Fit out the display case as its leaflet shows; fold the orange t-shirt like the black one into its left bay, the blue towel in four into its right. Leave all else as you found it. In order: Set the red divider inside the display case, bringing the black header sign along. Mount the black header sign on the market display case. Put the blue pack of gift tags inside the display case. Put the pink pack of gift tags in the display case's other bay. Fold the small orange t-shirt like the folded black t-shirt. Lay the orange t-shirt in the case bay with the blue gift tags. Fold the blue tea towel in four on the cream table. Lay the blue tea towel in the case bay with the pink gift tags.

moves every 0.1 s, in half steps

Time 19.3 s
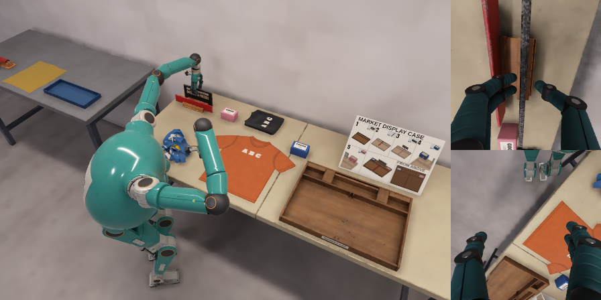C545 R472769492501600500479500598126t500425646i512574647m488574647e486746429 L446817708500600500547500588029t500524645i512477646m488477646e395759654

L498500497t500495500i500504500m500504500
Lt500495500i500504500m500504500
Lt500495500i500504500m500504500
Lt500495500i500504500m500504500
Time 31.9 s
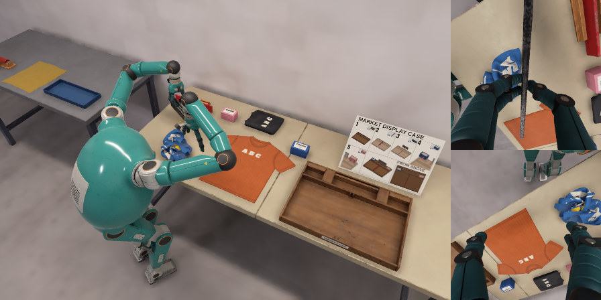C545 R456769536500600500442500582126t500425646i512574647m488574647e494746483 L425787634500600500582500558002t500508645i512489646m488489646e358752657

E345500
E344500
E354500
E373500
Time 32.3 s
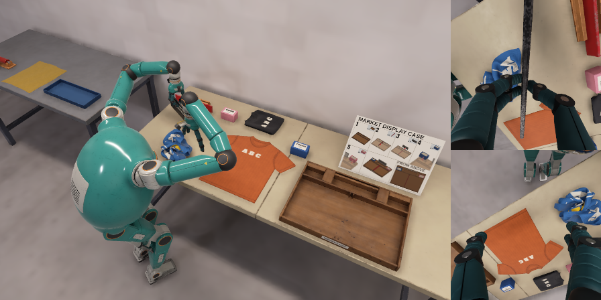C545 R456769536500600500442500582126t500425646i512574647m488574647e494746483 L425787634500600500582500558002t500508645i512489646m488489646e358752657

E400500
E433500
hold
hold
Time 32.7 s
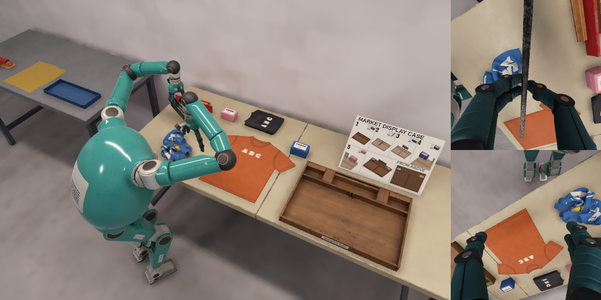C545 R456769536500600500442500582126t500425646i512574647m488574647e494746483 L425787634500600500582500558002t500508645i512489646m488489646e358752657

hold
hold
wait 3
B500500502
B500500506
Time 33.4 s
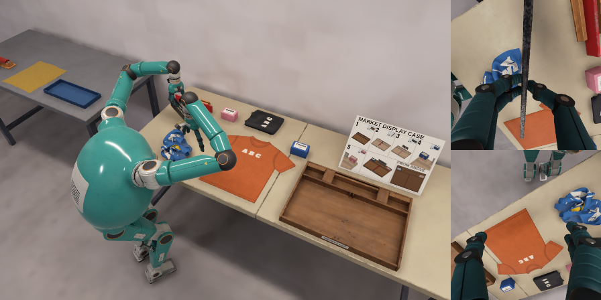C545 R456769536500600500442500582126t500425646i512574647m488574647e494746483 L425787634500600500582500558002t500508645i512489646m488489646e358752657

B499499513
B499498521
B499497529
B498497536
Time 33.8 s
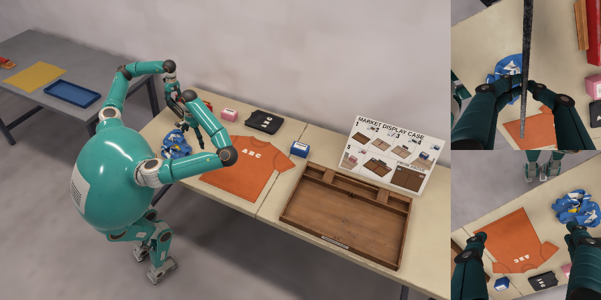C545 R455769540500600500437500578126t500425646i512574647m488574647e496746490 L418787637500600500578500562002t500508645i512489646m488489646e350752656

B498497542
B498497548
B498496554
B497495560
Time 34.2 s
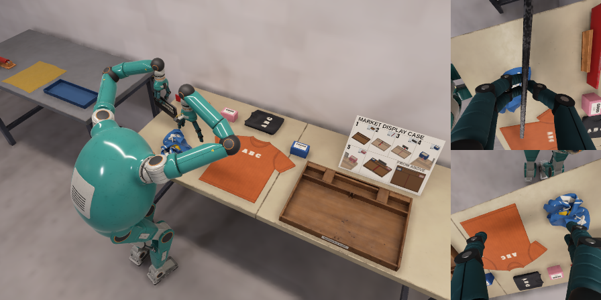C545 R452769550500600500429500570126t500425646i512574647m488574647e499746507 L403787641500600500570500571002t500508645i512489646m488489646e331752651

B497495565
B497495569
B497494573
B496494577
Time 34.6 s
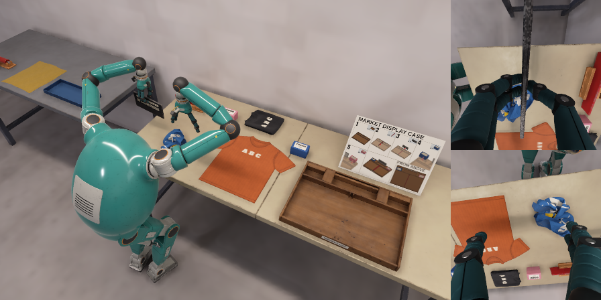C545 R443769566500600500414500552126t500425646i512574647m488574647e499746533 L375787643500600500552500586002t500508645i512489646m488489646e305752638

B496494579
B497494581
B497493583
B496493584
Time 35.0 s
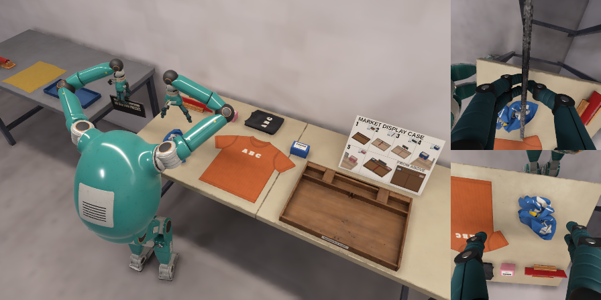C545 R430769580500600500404500529126t500425646i512574647m488574647e492746562 L345787639500600500529500596002t500508645i512489646m488489646e278752617

B496493584
B496493583
B497494583
B497494581
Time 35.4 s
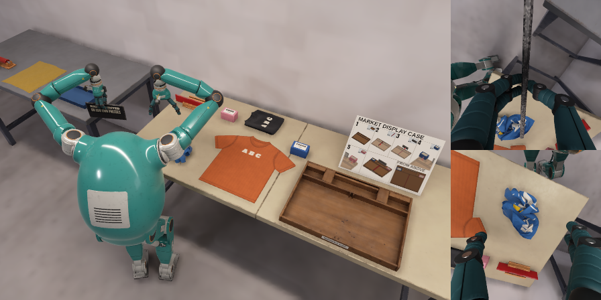C545 R413769591500600500400500504126t500425646i512574647m488574647e478746589 L316787626500600500504500600002t500508645i512489646m488489646e257752588

B497494578
B496494575
B496494572
B497495568
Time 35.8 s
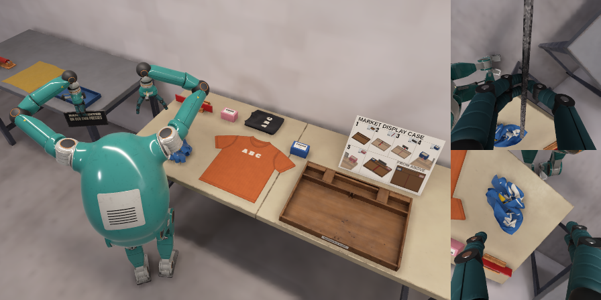C545 R397769597500600500401500484126t500425646i512574647m488574647e459746610 L295787612500600500484500599002t500508645i512489646m488489646e244752558

B498495563
B498495558
B498496552
B498497546
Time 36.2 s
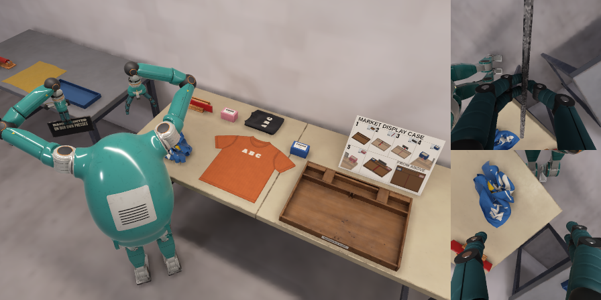C545 R383769599500600500406500466126t500425646i512574647m488574647e442746623 L280787595500600500466500594002t500508645i512489646m488489646e239752534

B498497540
B498497534
B498498526
B499499519
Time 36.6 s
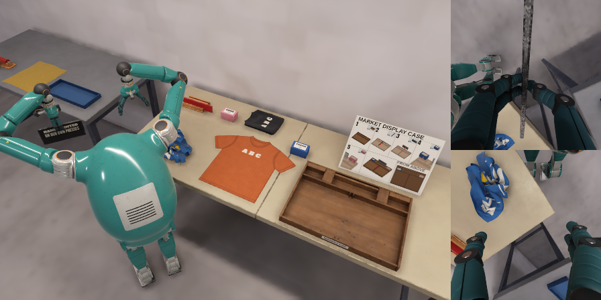C545 R373769599500600500411500454126t500425646i512574647m488574647e430746629 L271787582500600500454500589002t500508645i512489646m488489646e239752519

B500499512
hold
hold
hold
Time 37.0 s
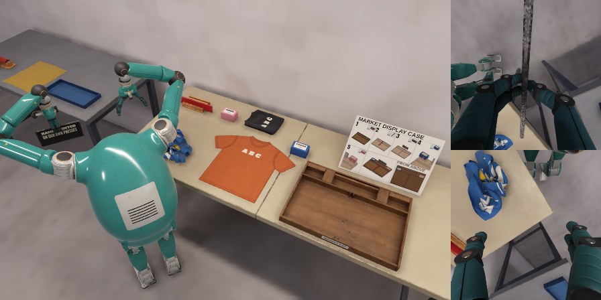C545 R371769599500600500412500453126t500425646i512574647m488574647e428746630 L270787580500600500453500588002t500508645i512489646m488489646e239752517

hold
hold
hold
R515502520500514500500t500504500i500496500m500496500e535488490
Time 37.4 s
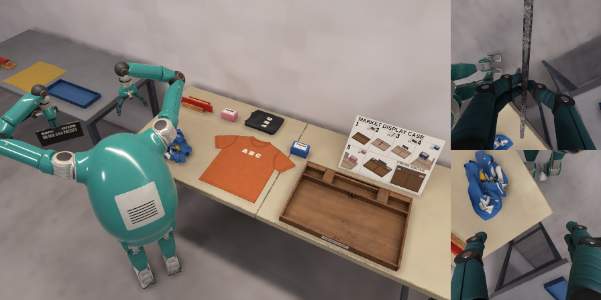C545 R371769599500600500412500453126t500425646i512574647m488574647e428746630 L270787580500600500453500588002t500508645i512489646m488489646e239752517

R529504541500528500500t500512500i500488500m500488500e570480480
R536506550500534500500e579476472
R534506550500534500500t500510499i500490499m500490499e569480472
R532508551500534500500t500507499i500490499m500490499e563482470
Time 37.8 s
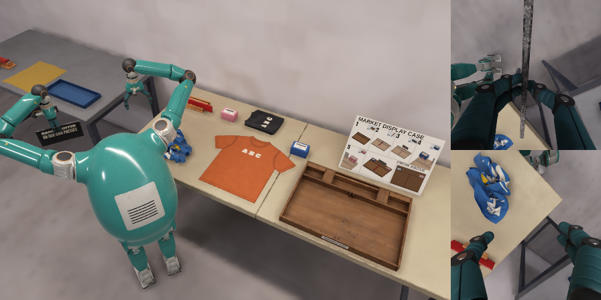C545 R379770610500600500403500477104t500439646i512560647m488560647e443741625 L270787580500600500453500588002t500508645i512489646m488489646e239751516

R532508551502534500500t500506500i500489500m500489500e553490474
R534508548502534500500t500506500i500488500m500488500e544502481
R534510546500534500500t500506500i500487500m500487500e539510485
R532510547500534500500t500507500i500488500m500488500e533508486
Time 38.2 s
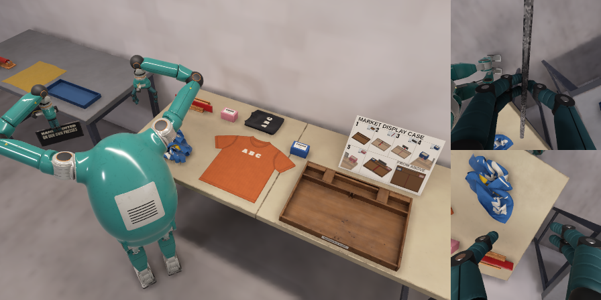C545 R386772620500600500400500503082t500446645i512545646m488545646e453741621 L270787580500600500453500588002t500508645i512489646m488489646e239752517

R532512547500534500500t500508500i500488500m500488500
R534512546502534500500t500509500i500488500m500488500
R534512546502534498500t500509500i500488500m500488500
R534514546500534498500t500509500i500495500m500495500
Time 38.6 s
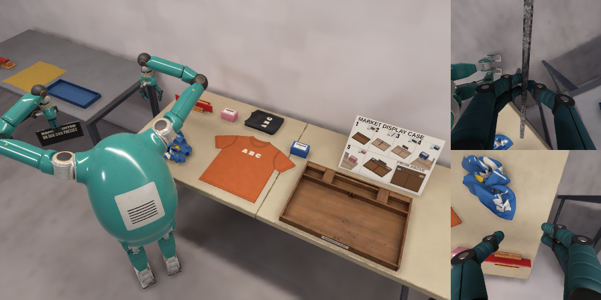C545 R392774629500600500403500525061t500455645i512533647m488533647e459743618 L270787580500600500453500588002t500508645i512489646m488489646e239752517

R531514545500534500500t500509500i500495500m500495500
R531514545500534500500t500512500
R531514545502534500500t500504500i500499500m500499500
R531514545502534500500t500508499i500492499m500492499
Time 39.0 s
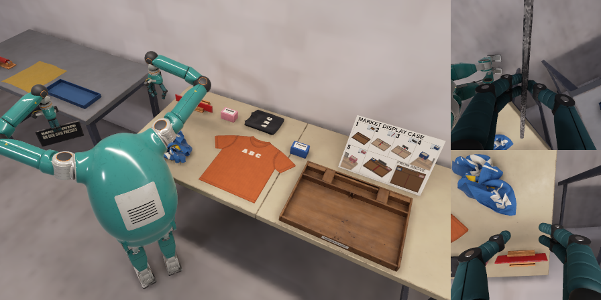C545 R399778640500600500415500552046t500466646i512529647m488529647e463745616 L270787580500600500453500588002t500508645i512489646m488489646e239752517

R533514544500534500500t500503500i500499500m500499500
R533516542500532500500t500508499i500494499m500494499
R531516543502532500500t500518495i500489497m500489497
R531516543500534500500t500501500i500502500m500502500
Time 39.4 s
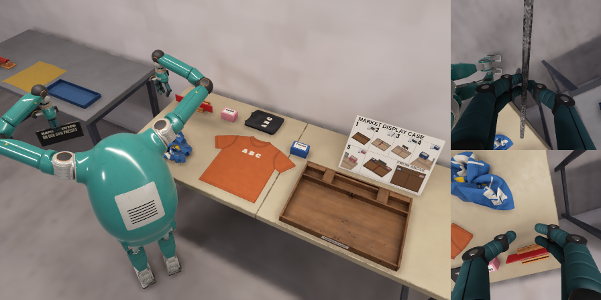C545 R406781650500600500430500572024t500479643i512520645m488520645e466746614 L270787580500600500453500588002t500508645i512489646m488489646e239752517

R531516543500534498500
R531516543502534498500i500508502m500508502
R531518543502534500500
R533518540500534500500
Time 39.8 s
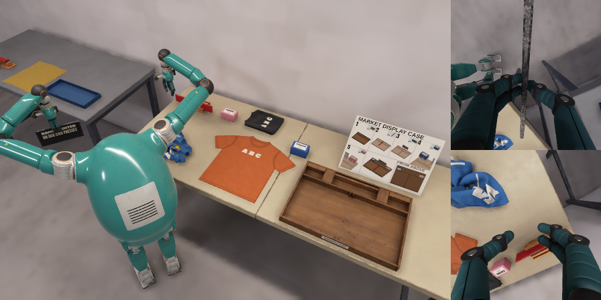C545 R412784658500600500448500586038t500472645i512527647m488527647e467748614 L270787580500600500453500588002t500508645i512489646m488489646e239752517

R533520540500534500500
R531522541502534500500
R531522541502532500500e498500502
R531522541500532500500e496498502
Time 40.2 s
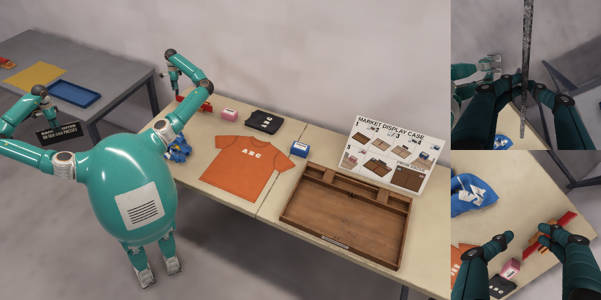C545 R420789668500600500474500597039t500471645i512528647m488528647e467749615 L270787580500600500453500588002t500508645i512489646m488489646e239752517

R531524541500534500500
R531526539502534498500
R531526539502534498500 Lt500480490i500521489m500522489
R531526539502534500500
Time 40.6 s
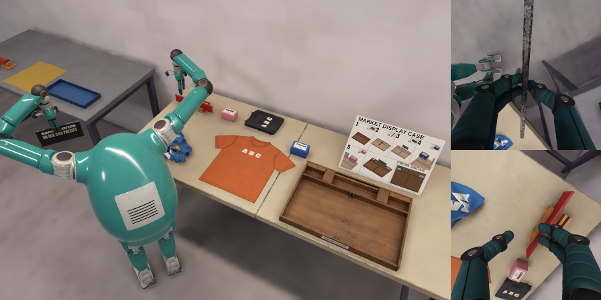C545 R426794677500600500500500600039t500471645i512528647m488528647e466750616 L270787580500600500453500588002t500508645i512489646m488490646e239752517

R531526539500534500500
R531528539500534500500
R531530539502534500500
R531528539502532500500 Lt500478489m500520489
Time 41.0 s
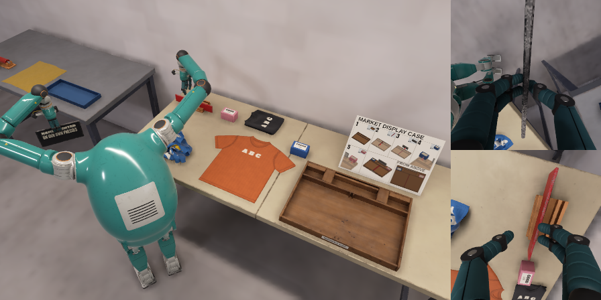C545 R433801686500600500525500597039t500471645i512528647m488528647e463752619 L270787580500600500453500588002t500509645i512490646m488490646e239752517

R531528537500532500500
R531530537500534498500
R528528535502532498500
R516518520502520500500
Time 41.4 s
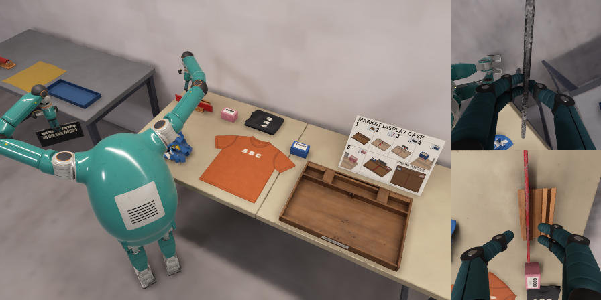C545 R438806693500600499546500589039t500471645i512528647m488528647e458756622 L270787580500600500453500588002t500509646i512490646m488490646e239752517

R507506505
R500500500
hold
R500504500t500503500i500496500m500496500
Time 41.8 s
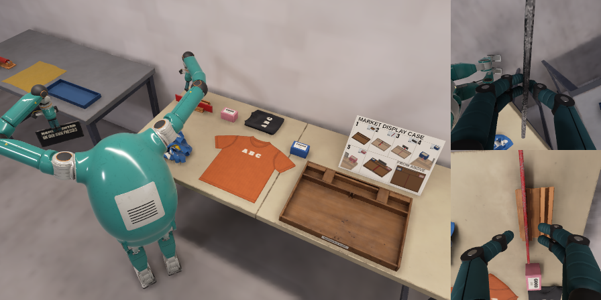C545 R439807694500600500549500587039t500471645i512528647m488528647e458756623 L270787580500600500453500588002t500509646i512490646m488490646e239752517

R500522500t500504500i500495500m500495500
R502542498t500504500
R504554498i500497499m500497499
R504556498t500510498i500492498m500492498
